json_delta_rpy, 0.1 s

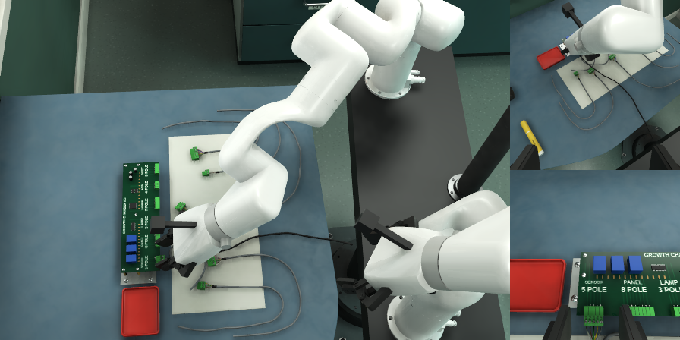R 593 252 74, 68 9 -73, 11 -99 -2, 43. L 259 358 318, 57 -31 -76, -49 -87 -2, 89. Camera 467 739 1249, -3 -50 -86, -100 -2 5

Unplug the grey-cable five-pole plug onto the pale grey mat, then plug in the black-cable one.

{"right": {"position": {"x": -11.4, "y": -1.3, "z": 16.5}, "rotation": {"roll": 0.0, "pitch": -0.2, "yaw": 0.0}, "grip": 0.79}}
